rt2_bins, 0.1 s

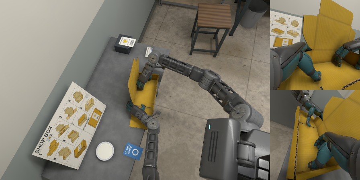R 572 -444 817, 3 0 -100, 36 93 1, 65, tips 14 5 124, 20 86 125, 4 83 125, -12 84 122. L 581 -287 829, 33 -71 -62, -93 -11 -36, 65, tips 14 -7 121, 22 -86 126, 4 -89 125, -12 -90 122. Base. Camera 347 133 1973, 22 -40 -89, -94 -34 -8

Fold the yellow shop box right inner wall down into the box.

0 129 126 129 126 129 131 75 128 128 128 128 127 128 128 128 128 126 128 127 127 127 128 130 127 131 65 128 128 128 128 128 128 128 128 128 128 128 128 128 128 128
